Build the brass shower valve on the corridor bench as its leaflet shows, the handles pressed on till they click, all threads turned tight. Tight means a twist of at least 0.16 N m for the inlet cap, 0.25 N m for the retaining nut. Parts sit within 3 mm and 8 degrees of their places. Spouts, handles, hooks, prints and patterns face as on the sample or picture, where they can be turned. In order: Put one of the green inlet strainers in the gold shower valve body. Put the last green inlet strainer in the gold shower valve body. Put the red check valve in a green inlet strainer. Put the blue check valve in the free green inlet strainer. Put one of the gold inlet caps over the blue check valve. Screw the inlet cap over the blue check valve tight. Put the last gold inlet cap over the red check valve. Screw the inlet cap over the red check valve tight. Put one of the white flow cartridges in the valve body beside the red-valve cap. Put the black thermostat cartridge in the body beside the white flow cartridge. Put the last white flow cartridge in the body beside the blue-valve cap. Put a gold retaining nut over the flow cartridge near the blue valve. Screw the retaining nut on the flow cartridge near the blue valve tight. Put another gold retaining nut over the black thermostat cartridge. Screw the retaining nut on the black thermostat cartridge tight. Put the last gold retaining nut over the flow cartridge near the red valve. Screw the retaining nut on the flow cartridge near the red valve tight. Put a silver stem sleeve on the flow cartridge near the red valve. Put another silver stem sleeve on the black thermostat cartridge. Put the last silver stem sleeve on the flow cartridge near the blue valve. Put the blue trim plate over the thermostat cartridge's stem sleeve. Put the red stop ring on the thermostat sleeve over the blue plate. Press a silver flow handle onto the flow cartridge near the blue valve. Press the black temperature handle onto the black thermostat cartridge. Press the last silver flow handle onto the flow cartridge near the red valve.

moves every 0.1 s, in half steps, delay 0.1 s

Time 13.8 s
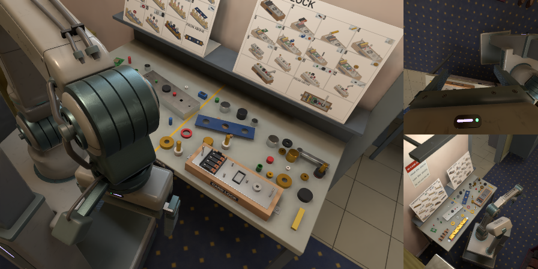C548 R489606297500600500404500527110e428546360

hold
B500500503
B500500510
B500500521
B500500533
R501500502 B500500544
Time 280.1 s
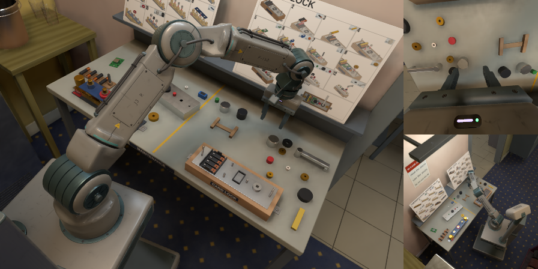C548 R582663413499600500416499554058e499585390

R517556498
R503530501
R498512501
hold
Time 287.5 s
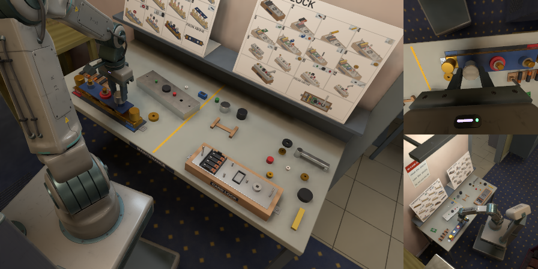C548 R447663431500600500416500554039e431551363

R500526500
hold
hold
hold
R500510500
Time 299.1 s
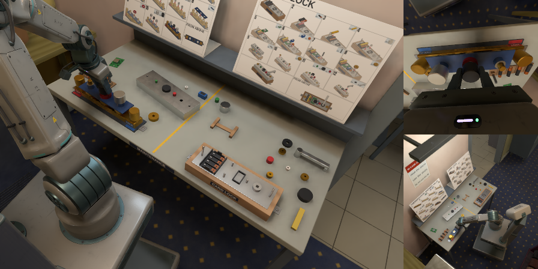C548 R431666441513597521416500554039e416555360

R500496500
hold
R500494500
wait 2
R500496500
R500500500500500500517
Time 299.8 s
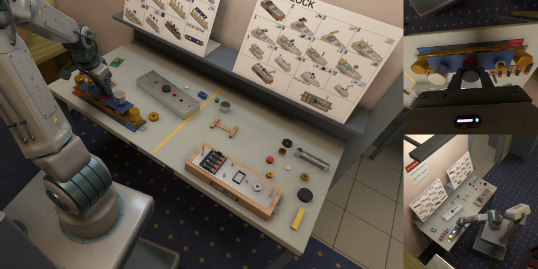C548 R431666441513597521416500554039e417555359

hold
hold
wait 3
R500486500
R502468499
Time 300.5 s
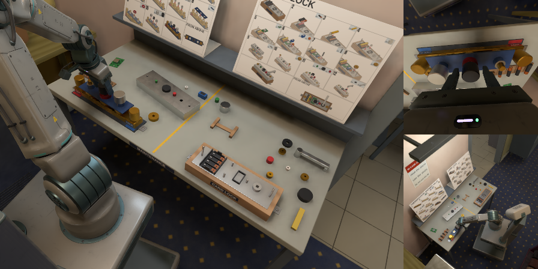C548 R431666441513597521416500554056e416555360

R512440500
R528426501
R566442505
R606470506498500501500
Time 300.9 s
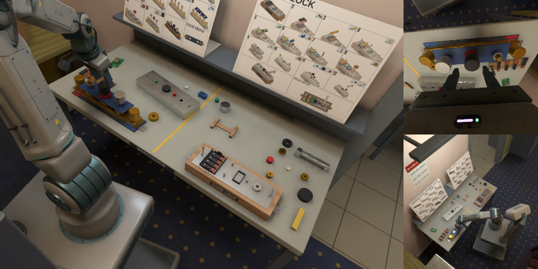C548 R434655441513597521416500554056e422551354

R629490507496500502500e538496523
R631496506496500502500
R629500507
R631502506497500499500
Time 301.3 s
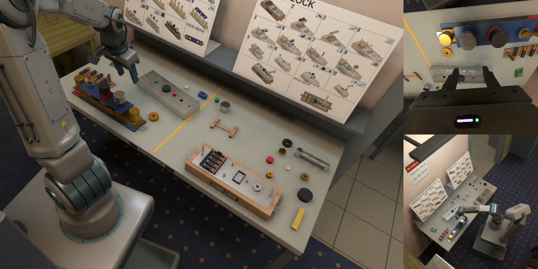C548 R457651442512597519416499554056e430550357

R633500505
R629500507498500501500
R629500507498500501500
R632500507498500501500e539526563
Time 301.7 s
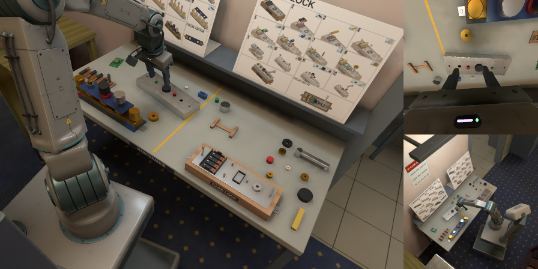C548 R484651444511598518416500554056e438552367

R631500506498500501500
R629500507498500501500
R631500506498500501500
R629506507498500501500
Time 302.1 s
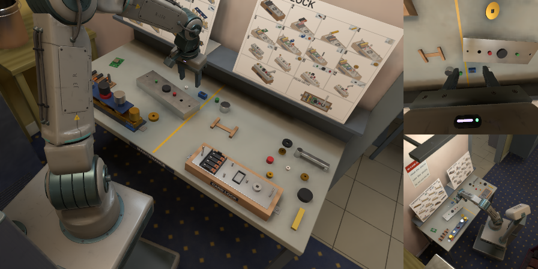C548 R511651445510598516416500554056e447558379

R621528509498500501500
R608554514
R582582516e561562560
R554596516499500498500
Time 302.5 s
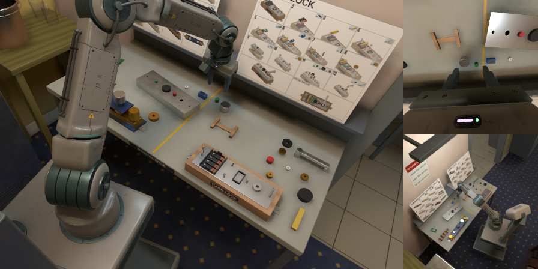C548 R536656447509599515416499554056e463567391

R526586513
R510562510
R503532505
R501512502
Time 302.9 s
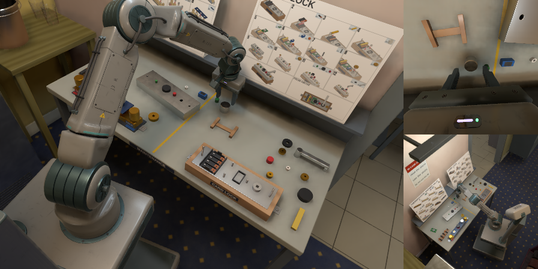C548 R543673450509599514416500554056e471577400

hold
hold
hold
hold
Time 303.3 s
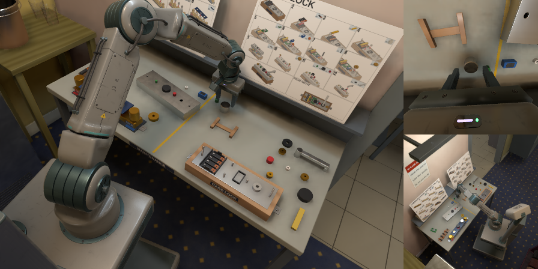C548 R543675450509599514416500554056e471578400

R501510502
R502522504
R503538505
R504546507
R503542505
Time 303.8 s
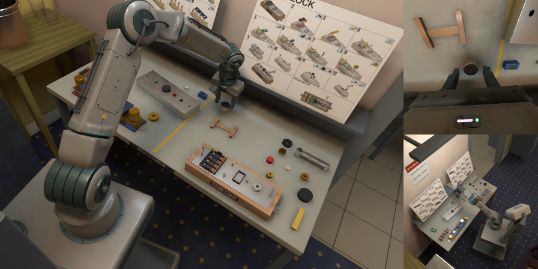C548 R544679451509599514416500554056e472580402

R503528505
R503514501
hold
hold
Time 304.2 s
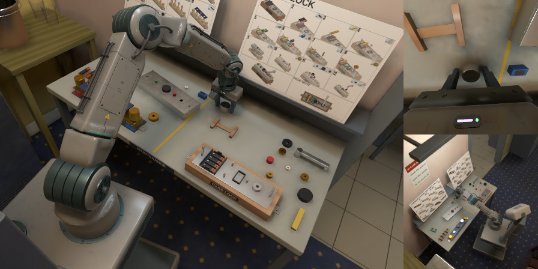C548 R544685452509599514416500554056e474583404

R500498500500500500460
R500498500500500500460
R500500500500500500460
R500500500500500500490
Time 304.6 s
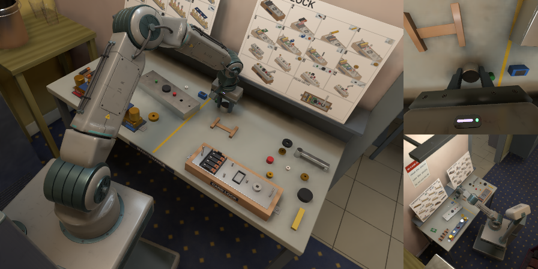C548 R544685452509599514416500554039e474583404

R498500501500500500490
R500500500500500500490
hold
hold
R500500500
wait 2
R499486498
R495466496
R490434490
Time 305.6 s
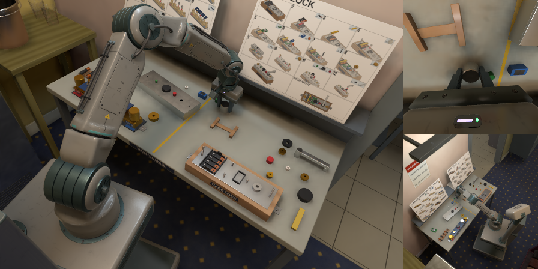C548 R544684452509599514416500554039e474583404

R483408486e467454470
R468388483e454444462
R450388484
R423406488
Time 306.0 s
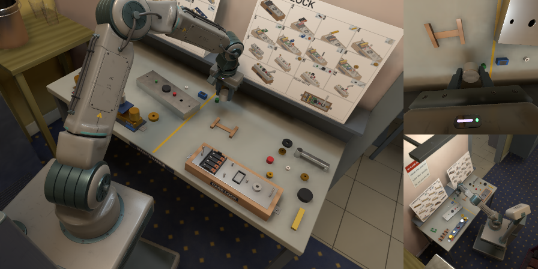C548 R539665449510598515416500554039e468574397

R398434492
R376466499
R369488503
R369500506e429474462
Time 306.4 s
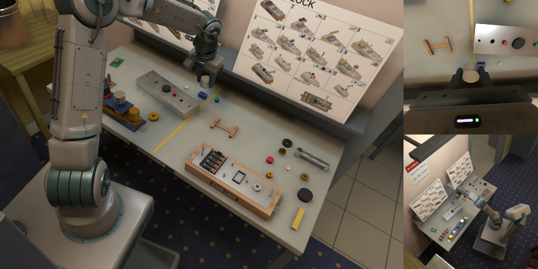C548 R518653448510598515416500554039e453562386

R369502506e433478461
R368500504e438480459
R368498504e446482456
R368500504e450486459
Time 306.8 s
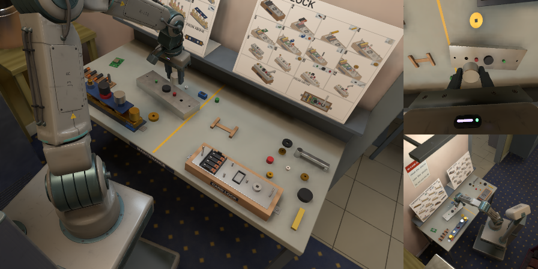C548 R491653449510598514416501554039e440557378

R369500506e452490462
R370500505e454494466
R368498504e453498469
R368500504e453500473
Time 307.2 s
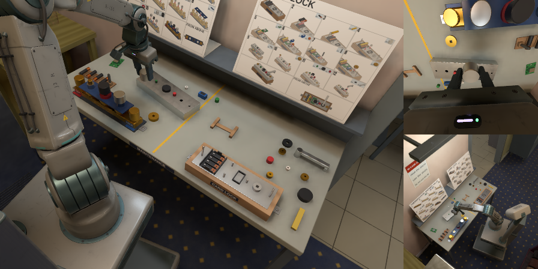C548 R464653450510598514416501554039e429555370

R368500504e453504478
R369500506e453508480
R370500505e450512484
R375510505e450516491
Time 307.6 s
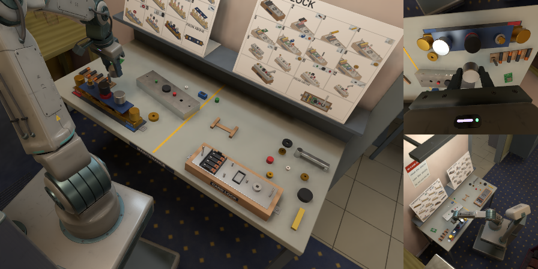C548 R437653451510598514416501554039e419555365

R386522504e449520498
R421536502e460522506
R457540501e472518511
R487528501e487510509
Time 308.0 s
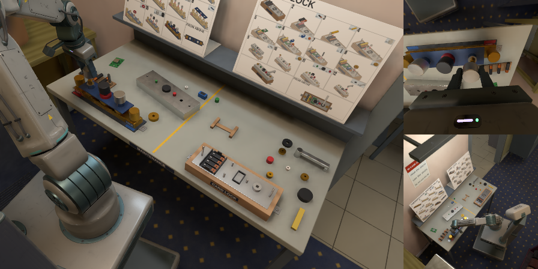C548 R416658451510598514416501554039e409560364

R498512501e496502505
Re501500502
hold
hold
hold
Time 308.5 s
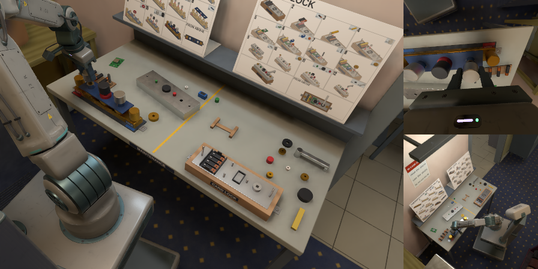C548 R416661451510599514416501554039e408561366

R502504499
R502510499
R500514500
R500514500
R502514499
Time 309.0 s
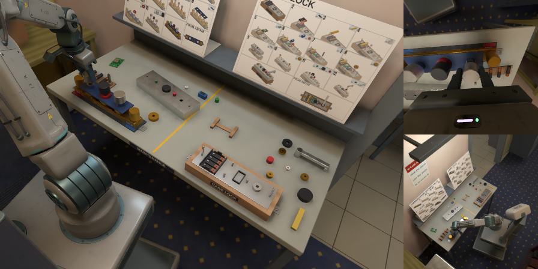C548 R416663451510598514416501554039e407561366

R502516499
R500516500
R500516500
R500520500
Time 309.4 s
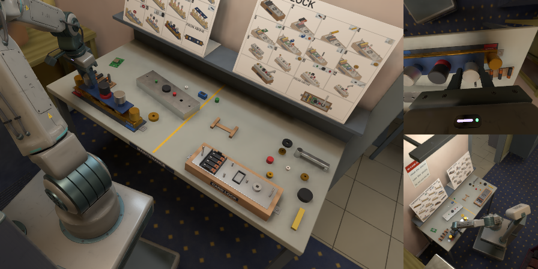C548 R416665451510598514416501554039e407562368

R500524500
hold
R500524500
hold
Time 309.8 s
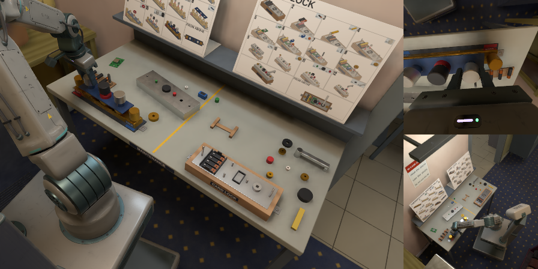C548 R416666451510598515416500554040e406562368

hold
R500508500500500500500
R500498500
R500494500
R500492500
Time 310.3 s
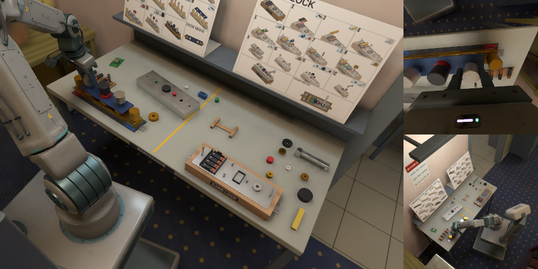C548 R416666451510598515416500554039e407562367

hold
hold
R500494500
R500498500500500500515
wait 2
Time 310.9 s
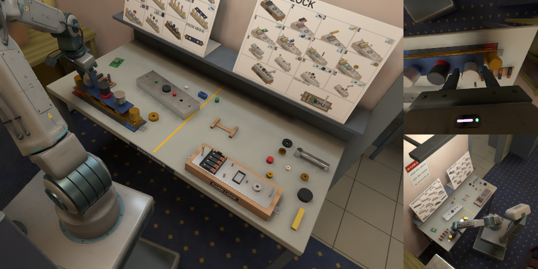C548 R416666451510598515416500554054e407562367

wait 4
R502488499
R502472499
R500442500
R499420494498500501505e518478467
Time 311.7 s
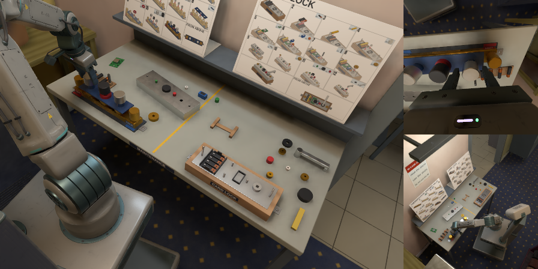C548 R416663451510598515416500554054e407561366

R500406470493500504500e533468452
R500406443489500508508e552460444
R502418424485500510500
R500436418482500510503
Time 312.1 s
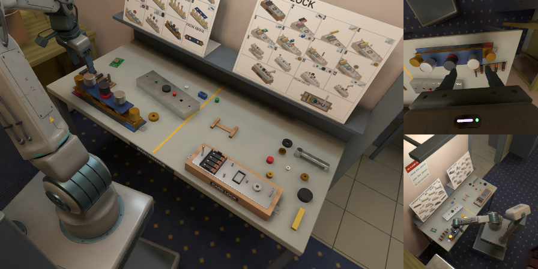C548 R415646446507599511416500554067e414555357

R499458432484500509500
R500472450488500507500
R501486472491500505500
R500494488
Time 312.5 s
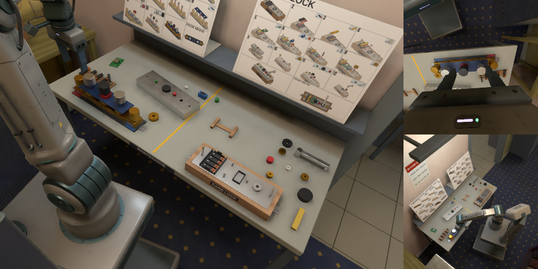C548 R416635432501600502416500554070e427549348

R499500498
hold
hold
hold
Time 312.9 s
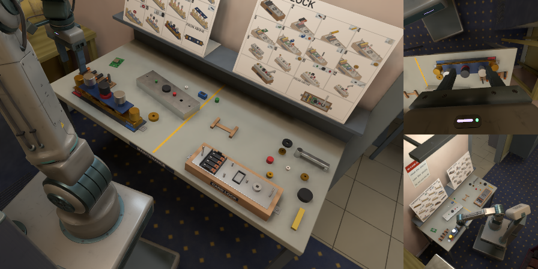C548 R416635430500600500416500554070e428548348

hold
hold
hold
hold
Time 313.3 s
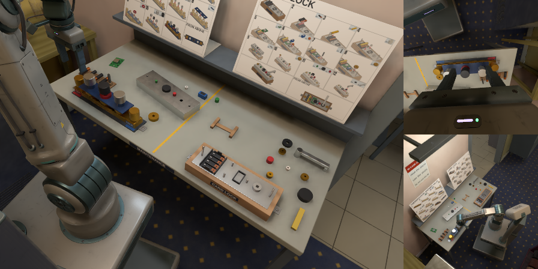C548 R416635430500600500416500554070e428548348

hold
hold
hold
hold
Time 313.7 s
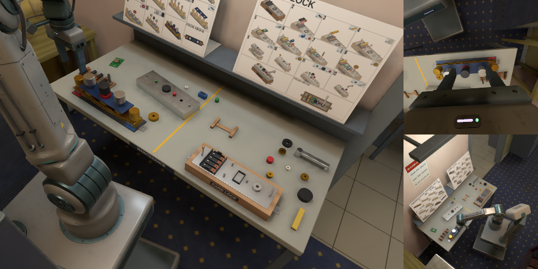C548 R416635430500600500416500554070e428548348

done
